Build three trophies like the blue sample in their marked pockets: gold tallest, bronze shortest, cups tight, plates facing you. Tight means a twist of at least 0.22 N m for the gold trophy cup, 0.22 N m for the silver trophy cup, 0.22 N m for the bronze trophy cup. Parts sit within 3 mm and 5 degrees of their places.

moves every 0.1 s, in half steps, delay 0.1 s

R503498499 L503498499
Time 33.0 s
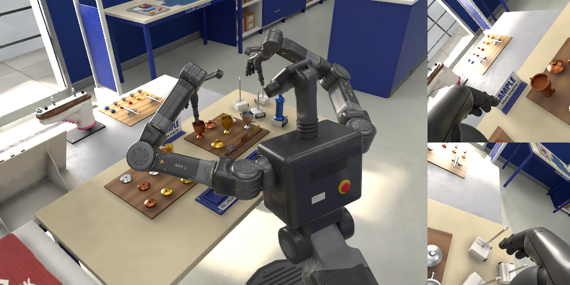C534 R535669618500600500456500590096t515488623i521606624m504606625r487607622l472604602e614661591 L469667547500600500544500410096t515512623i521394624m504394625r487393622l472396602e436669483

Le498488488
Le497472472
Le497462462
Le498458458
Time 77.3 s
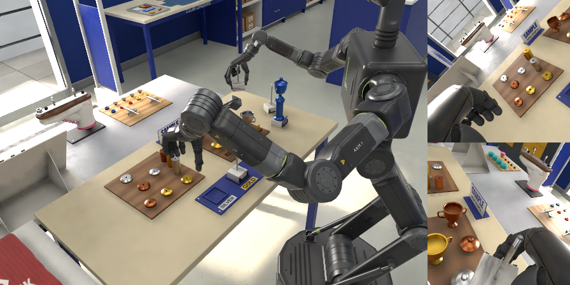C534 R517683635500594466400500498051t515514624i523578625m506581626r490543556l478542551e611667639 L477640439499600501559501419069t515495624i521411626m504411625r488411622l472409608e550635409

R503540499e504536506 L503542499e494550504
R501534498e503536508 L503538499e494546504
R501536498e503536508 L503538499e491548505
R502532501e502534510 L502534501e491546507
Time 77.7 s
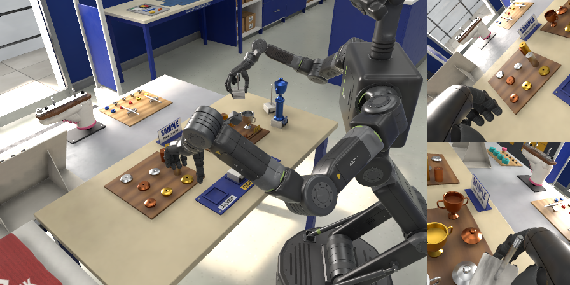C534 R517693635501594466400500498051t515514624i524578625m506581626r490543556l478542551e612675640 L477649439499600501559501419069t515495624i521411626m504411625r488411622l472409608e549646410

R502518501e502526512 L504520502e489538506
Re502512510 L504504500e491520505
R503494499
hold
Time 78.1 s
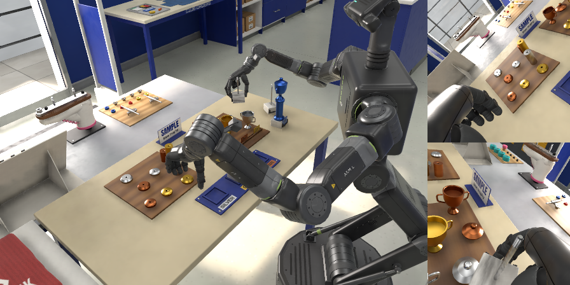C534 R517697635501594465400500498051t515514624i524578625m506581626r490543556l478542551e612681642 L477653440499600501559501419069t515495624i521411626m504411625r488411622l472409608e547654411

hold
hold
Re506492507
Re517468522
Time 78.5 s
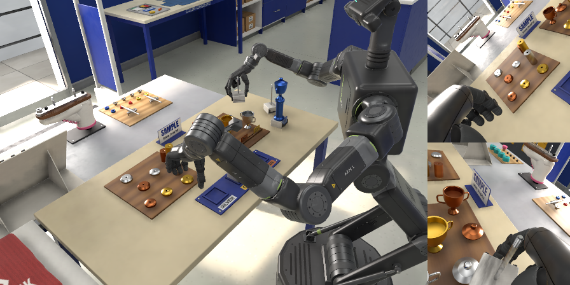C534 R517697635501594465400500498051t515514624i524578625m506581626r490543556l478542551e612680642 L477653439499600501559501419069t515495624i521411626m504411625r488411622l472409608e547654411

R503496499502500501500e524446534
Re524434536
Re521434533
Re514436528
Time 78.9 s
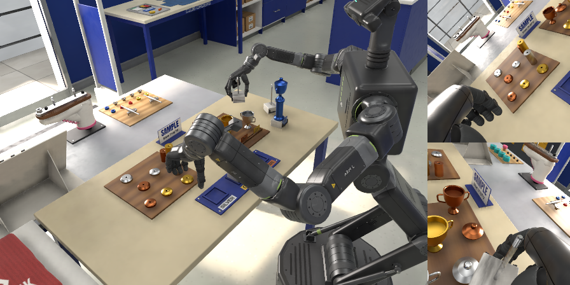C534 R517697635501594466400500498051t515514624i524578625m506581626r490543556l478542551e616671648 L477653440499600501559501419069t515495624i521411626m504411625r488411622l472409608e547654411

Re512440523
Re507442518
Re507450514
Re504458511
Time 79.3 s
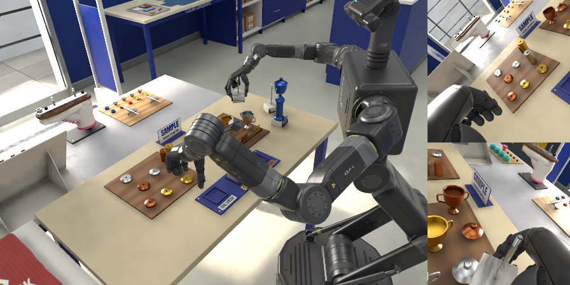C534 R517697635501594466400500498051t515514624i524578625m506581626r490543556l478542551e619658653 L477653440499600501559501419069t515495624i521411626m504411625r488411622l472409608e547654411

Re501460509
Re501464507
Re498468506
Re498474504
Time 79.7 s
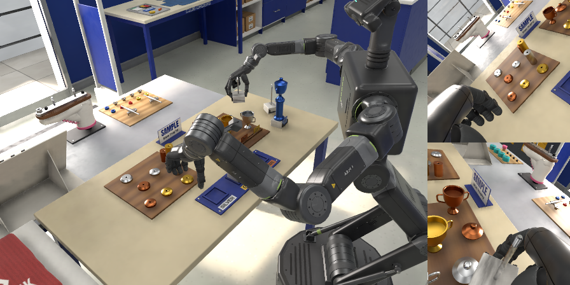C534 R517697635500594466400500498051t515514624i524578625m506581626r490543556l478542551e619650655 L477653440499600501559501419069t515495624i521411626m504411625r488411622l472409608e547654411

Re497478503
Re497476503
Re497476503
Re499480502
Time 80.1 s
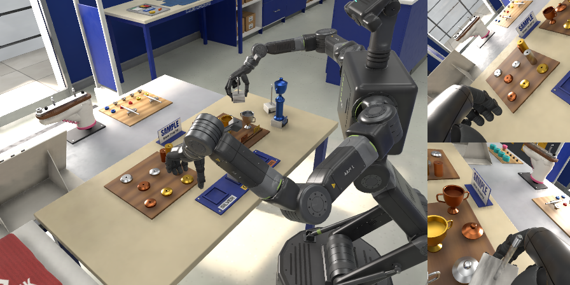C534 R517697636500594466400500499051t515514624i524578625m506581626r490543556l478542551e619645655 L477653440499600501558501419069t515495624i521411626m504411625r488411622l472409608e547654411

Re499478502
hold
Re495480502
hold
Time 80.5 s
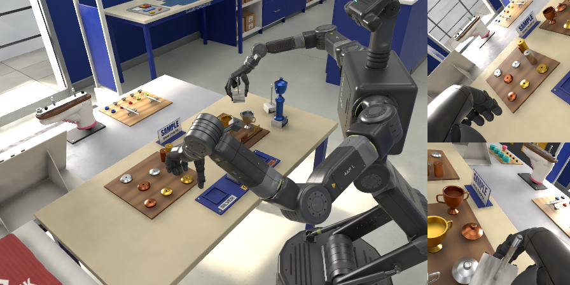C534 R517697635500594466400500498051t515514624i524578625m506581626r490543556l478542551e618641656 L477653440499600501559501419069t515495624i521411626m504411625r488411622l472409608e547654411

Re495478502
hold
Re496478500 Le500500500
Re493480501
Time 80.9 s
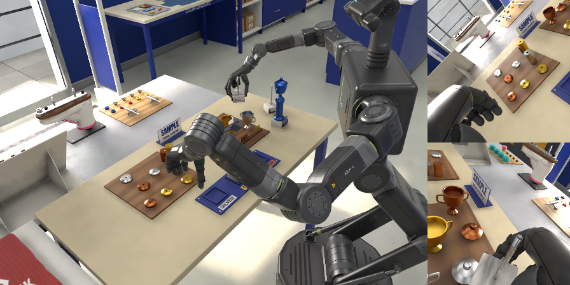C534 R517697636500594466400500499051t515514624i524578625m506581626r490543556l478542551e618637656 L477653440499600501559501419069t515495624i521411626m504411625r488411622l472409608e547654411

Re496478500
Re494480499 Le501496498
hold
hold
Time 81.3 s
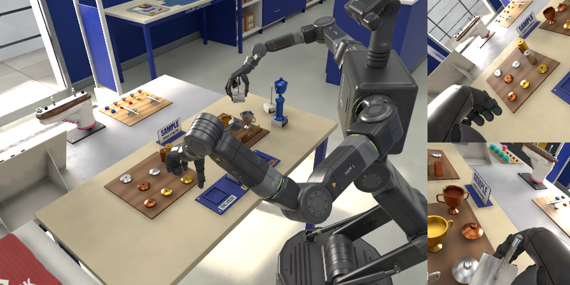C534 R517697636500594466400500499051t515514624i524578625m506581626r490543556l478542551e617633655 L477653440499600501558501419069t515495624i521411626m504411625r488411622l472409608e547653411

hold
hold
R504482486500492500500
R504470469500478500500
R509476434500452500500
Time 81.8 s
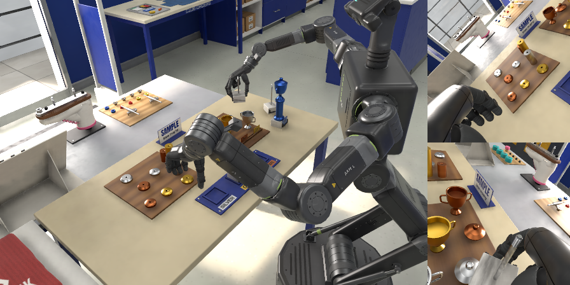C534 R518695634502594466400500495051t515514624i524578625m506581626r490543556l478542551e617632655 L477653440499600501558501419069t515495624i521411626m504411625r488411622l472409608e547654411

R513494403500428500500
R515504383500414500500e425494487
R514504380500410500500e414492478
R516502376500410500500e401496471
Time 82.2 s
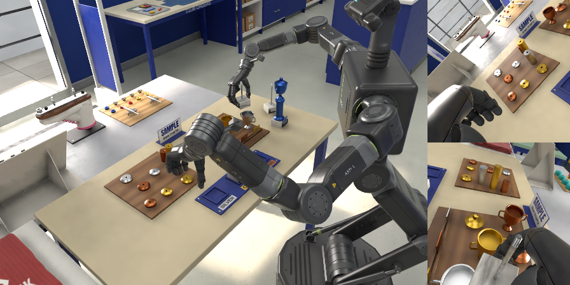C534 R521695614518594472416500446051t515514624i524578625m506581626r490543556l478542551e607631654 L477653440499600500559501419069t515495624i521411626m504411625r488411622l472409608e547654411

R518502377498410499500e401500462
R520504376498410499500e390504451
R519502375497410501500e391502440
R521508379500410500500e386504425
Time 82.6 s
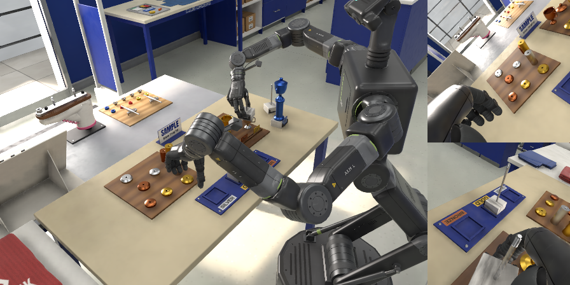C534 R524696590532594488466500406051t515514624i524578625m506581626r490543556l478542551e587631646 L477653439499600501559501419069t515495624i521411626m504411625r488411622l472409608e547653411

R520500378499410502500e388500411
R522504377500410500500e392506397 L503498499
R523506379500412500500e399510385
R522512388500412500500e413514378
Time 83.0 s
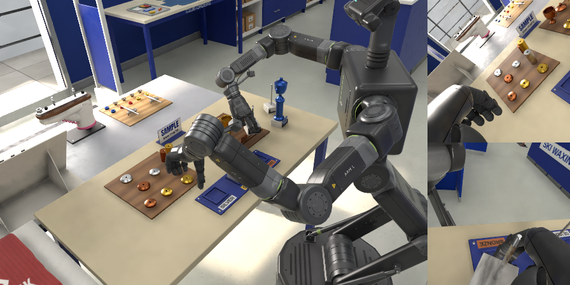C534 R528698565532594510530500405051t515514624i524578625m506581626r490543556l478542551e564632629 L477653439499600501559501419069t515495624i521411626m504411625r488411622l472409608e547654411

R520524402499416502500e425522375
R517544425500440500500e450532398
R513562449500466500500e471538426
R507566475e486538457
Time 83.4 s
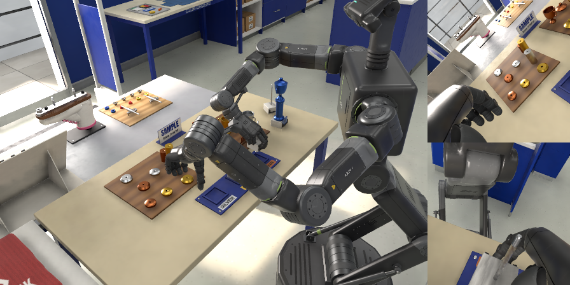C534 R531705546523594525573500432051t515514624i524578625m506581626r490543556l478542551e548636605 L477653439500600501559501419069t515495624i521411626m504411625r488411622l472409608e547654411

R504556491e494534478
R503534499e498522490
R502508501499500502500
hold
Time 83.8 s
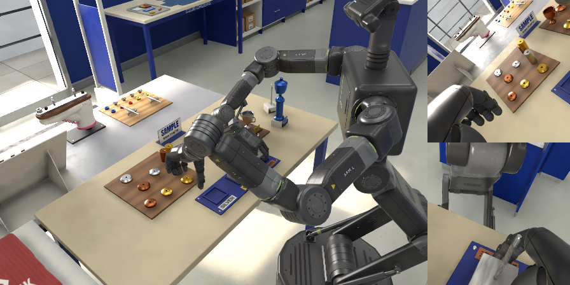C534 R531716544523594525575500434051t515514624i524578625m506581626r490543556l478542551e546643599 L477653439499600501558501419069t515495624i521411626m504411625r488411622l472409608e547654411

hold
hold
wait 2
R503496503
hold
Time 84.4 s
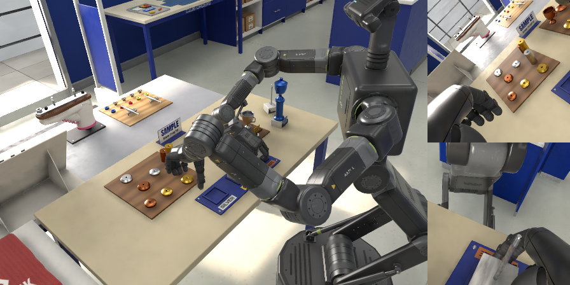C534 R531715544522594525575500434051t515514624i524578625m506581626r490543556l478542551e546643599 L477653439499600501559501419069t515495624i521411626m504411625r488411622l472409608e547654411

hold
hold
R502498501498500504500
R500502504498498510500
R499502506500498511500
